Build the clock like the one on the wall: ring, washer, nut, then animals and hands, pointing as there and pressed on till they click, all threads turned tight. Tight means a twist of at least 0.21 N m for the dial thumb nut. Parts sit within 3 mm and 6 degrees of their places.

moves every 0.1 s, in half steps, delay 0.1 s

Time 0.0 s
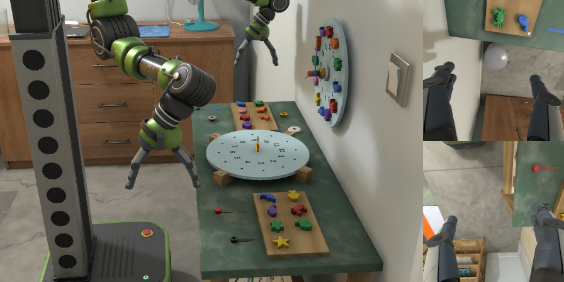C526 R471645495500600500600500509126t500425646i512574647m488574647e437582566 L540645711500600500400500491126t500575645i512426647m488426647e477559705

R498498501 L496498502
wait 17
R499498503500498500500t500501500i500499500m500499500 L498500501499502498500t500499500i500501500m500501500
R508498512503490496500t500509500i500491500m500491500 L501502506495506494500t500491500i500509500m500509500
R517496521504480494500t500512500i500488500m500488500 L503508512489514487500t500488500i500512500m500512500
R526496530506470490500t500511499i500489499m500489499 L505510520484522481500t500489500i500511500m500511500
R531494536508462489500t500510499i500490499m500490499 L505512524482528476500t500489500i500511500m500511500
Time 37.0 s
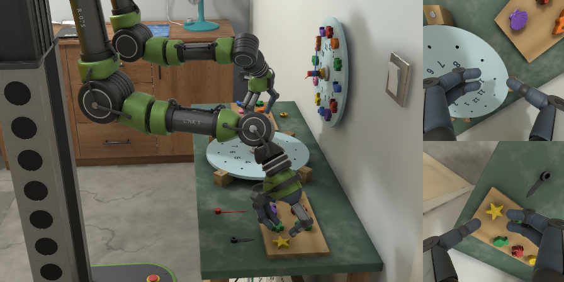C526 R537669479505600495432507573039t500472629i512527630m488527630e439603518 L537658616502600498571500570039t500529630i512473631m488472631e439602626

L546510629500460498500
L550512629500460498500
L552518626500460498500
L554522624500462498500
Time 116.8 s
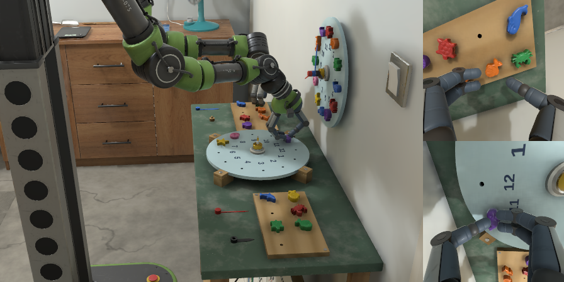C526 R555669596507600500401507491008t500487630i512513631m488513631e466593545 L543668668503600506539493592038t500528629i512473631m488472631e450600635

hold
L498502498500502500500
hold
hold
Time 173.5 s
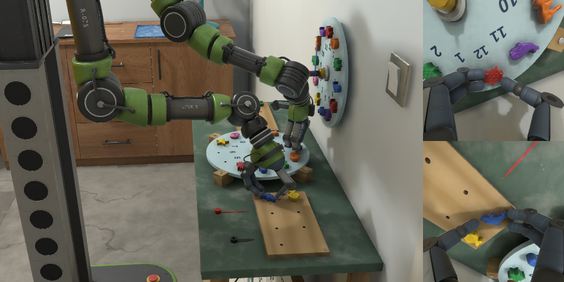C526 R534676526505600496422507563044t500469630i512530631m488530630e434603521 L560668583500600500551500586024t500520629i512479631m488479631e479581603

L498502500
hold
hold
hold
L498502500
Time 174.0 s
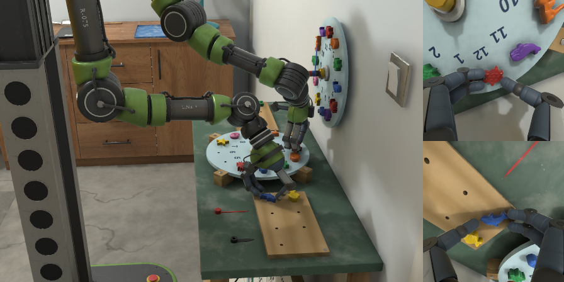C526 R534676526506600496422507563044t500469630i512530631m488530630e434603521 L560669583500600500552500586024t500520629i512479631m488479631e479581603

L498508500
L500516500
L498524502
L498530502
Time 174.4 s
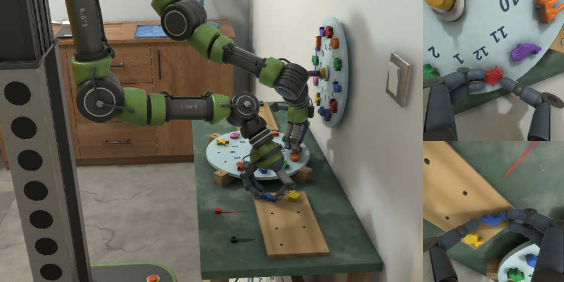C526 R533676526506600496422507563044t500469630i512530631m488530630e434603521 L560670583501600500551500586024t500520629i512479630m488479631e480580603

L498534502
L498534500
L498530500
L498518500
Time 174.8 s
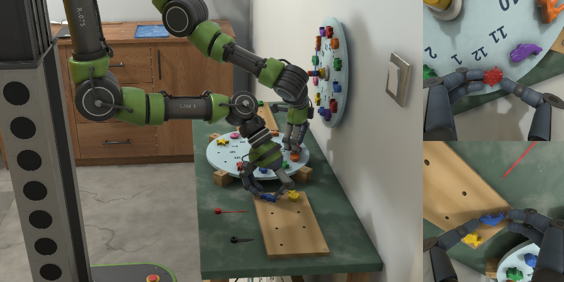C526 R533675526506600496422507563044t500469630i512530631m488530630e435603521 L560670583501600500551499586024t500519626i512477630m488478630e482578602

L498506500
L496498500
L496492500
L498490498
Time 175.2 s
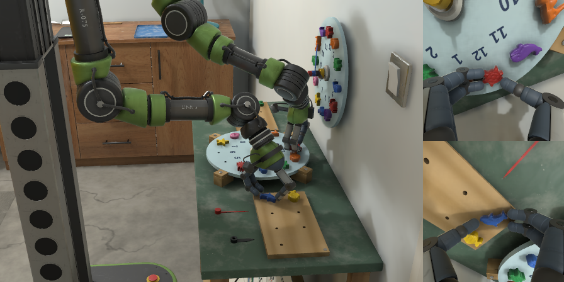C526 R534676526505600496422507563044t500469630i512530631m488530630e435603521 L560670583501600500551500586024t500519627i512478631m488478631e480580603

L498490498
hold
hold
hold
Rt500504500i500496500m500496500 L500494500t500493497i500506497m500506497
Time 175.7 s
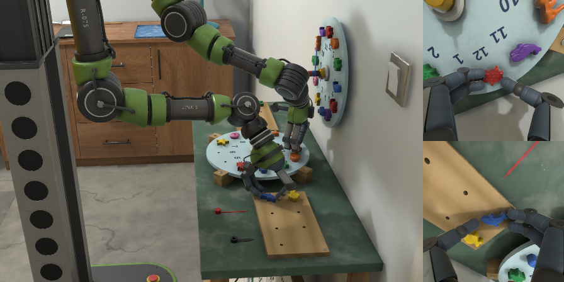C526 R534676526505600496422507563044t500469630i512530631m488530630e434603521 L560670583500600500551500586024t500520629i512479632m488479632e479581603

Rt500505500i500495500m500495500 L500496500t500498499i500502499m500502499
Rt500505500i500495500m500495500 Lt500501500i500499500m500499500
Rt500505500i500495500m500495500 L498494500t500502500i500497500m500497500
Rt500505500i500495500m500495500 L494484502t500504500i500496500m500496500
Rt500505500i500499500m500495500 L486476505500502500500t500506500i500496499m500495499
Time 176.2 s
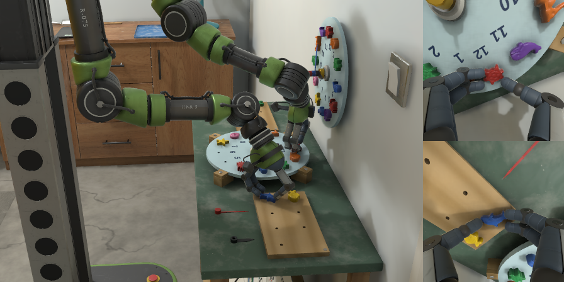C526 R534676526506600496422507563032t500475630i512524631m488524630e434603521 L560669583500600500551500586027t500521629i512477632m488477632e479581603

Rt500505500i500501500m500495500 L467470520500506500500
Rt500500499m500495500 L445472539502510500500m500498499
Rm500495500 L426476563502516500500
Rt500499500m500495500 L418482583502522498500
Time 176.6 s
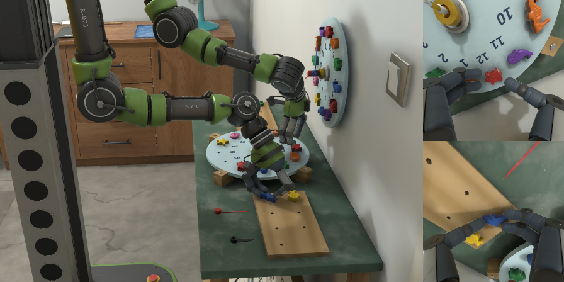C526 R534676525506600496422507563027t500478630i512525631m488518630e434603521 L556665585500600500554500584035t500526629i512474631m488474631e471588607

Rm500495500 L417486599502528498500
Rt500502500i500498499m500500499 L421492607504530498500
Rt500505497i500496498m500498498 L425496611504530498500
Rt500509495i500493497m500497497 L429500612504530496500
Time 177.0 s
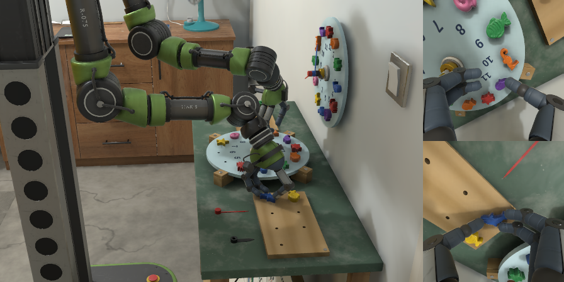C526 R534676526506600496422507563026t500476630i512525631m488514631e434603521 L543662601502600501566498575036t500526629i512474631m488474631e451599619

Rt500508496i500494497m500497498 L433504612504530496500
Rt500506497i500495498m500497499 L439506610504530496500m500501500
L449510605502528496500
L460514596502526496500
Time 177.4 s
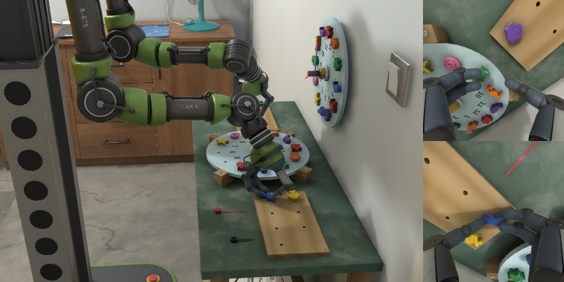C526 R534676526505600496422507563026t500477629i512525631m488515630e434603521 L531663620504600503578495562036t500526629i512474631m488474631e432603628

L475520579502522496500
R500500500500502500500 L490522563502518498500
R500498500500514500500 L503524540
R498498500500528500500 L509522523502506500500
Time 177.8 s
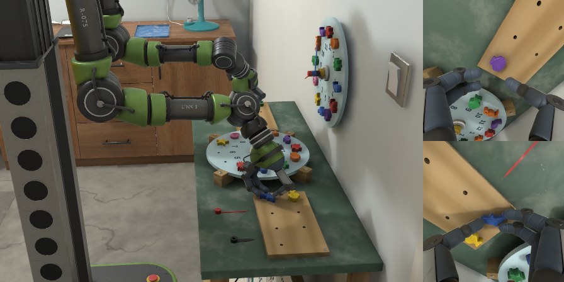C526 R534676526505600496423507563026t500477629i512525631m488515630e435603521 L526666636506600503587494549035t500526629i512474631m488474631e422603630

R498500500500538500500 L507514509
R498500500500542500500
R498498502500542500500i500494498
R498498500500540500500i500495498
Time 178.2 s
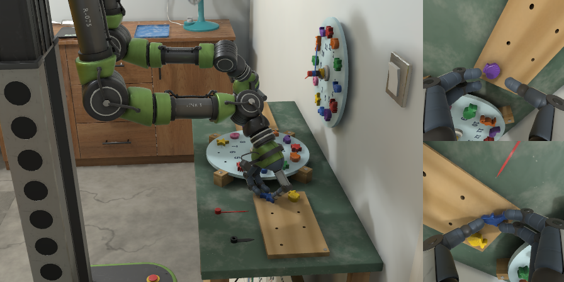C526 R534676526505600495436507576026t500477629i512525631m488515630e438603522 L528669638506600504588493548035t500526629i512474631m488474631e423603630

R498498502500540500500
R500500500500540500500
R498500500498542500500
R500498500500542500500i500494498
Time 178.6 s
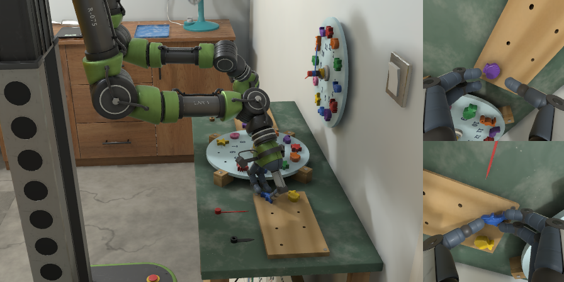C526 R534676526503600494456507590026t500477629i512525631m488515630e442603523 L528669638506600504587493548035t500526629i512474631m488474631e423603630

R498498500500542500500
R498500500500540500500
R498500500500540500500
R498498502500538500500
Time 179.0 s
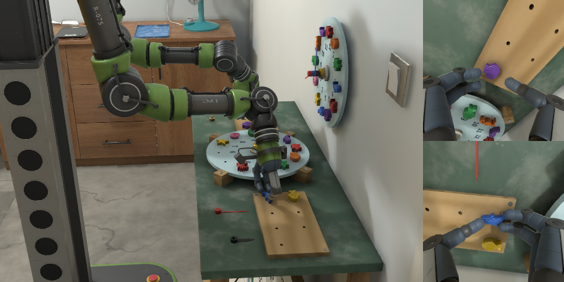C526 R534676526502600493480507598026t500477629i512525631m488515630e448602525 L528669638506600504587493548035t500526629i512474631m488474631e423603630

R498498500500528502500
hold
hold
R498500500
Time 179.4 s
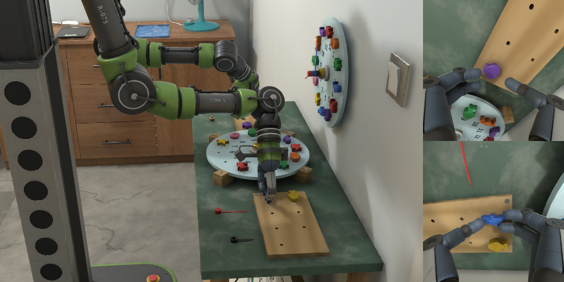C526 R534676526500600493498507600026t500477629i512525631m488515630e452601526 L528669638506600504587493548035t500526629i512474631m488474631e423603630

hold
Rt500505498i500496499m500498499
Rt500502500i500499500m500499500
Rt500499500i500501500m500501500
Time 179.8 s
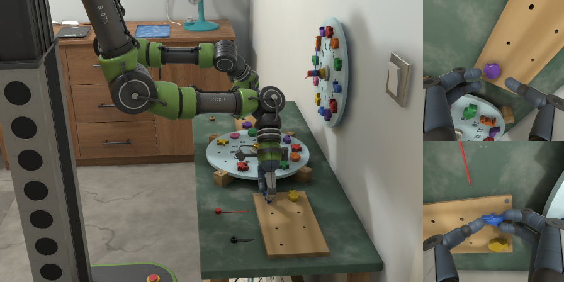C526 R533676526500600493498507600026t500477629i512525631m488515630e452601526 L528669638506600504587493548035t500526629i512474631m488474631e423603630

Rt500498500i500502500m500502500
Rt500496500i500504500m500504500
Rt500495500i500505500m500505500
Rt500494500i500505500m500513500
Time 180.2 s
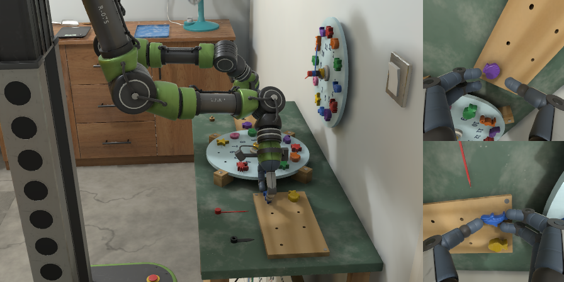C526 R534676526500600493498507600033t500473629i512529631m488518630e452601526 L528669638506600504587493548035t500526629i512474631m488474631e423603630

Ri500501500
hold
Rm500503500
hold
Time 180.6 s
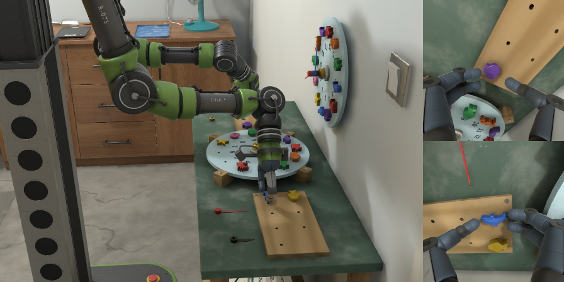C526 R534676526500600493498507600043t500469629i512530631m488529630e452601526 L528669638506600504587493548035t500526629i512474631m488474631e423603630

R498498500
R498494500
R498482500
R498472500500496498500
R498470500500486498500
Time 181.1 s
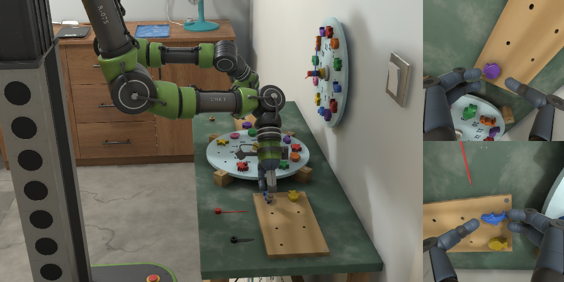C526 R534674526500600493498507600043t500469629i512530631m488529630e452601526 L528669638506600504587493548035t500526629i512474631m488474631e423603630

R498476502500476500500
R498482502500464500500
R498486502500458500500
R496488502500456500500
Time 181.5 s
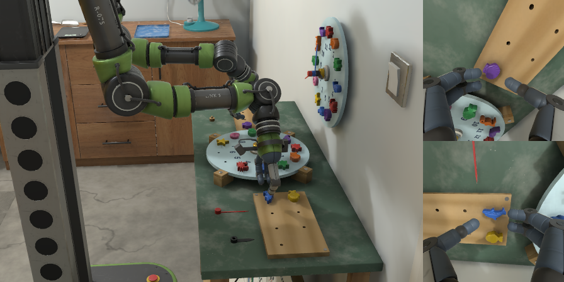C526 R533670526501600493483507598043t500469629i512530631m488529630e448602525 L528669638506600504587493548035t500526629i512474631m488474631e423603630

R498490502500454500500
R498492502500454500500
R498494500500454498500
R498496500500454498500
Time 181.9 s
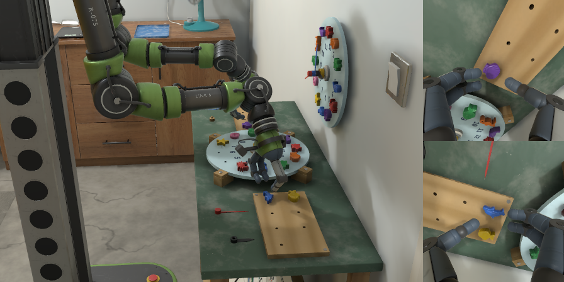C526 R533669527503600494456507590043t500469629i512530631m488529630e442603523 L528669638506600504587493548035t500526629i512474631m488474631e423603630

R498496502500454498500
R496496502500454500500
R496496502500454500500
R496498502500454500500
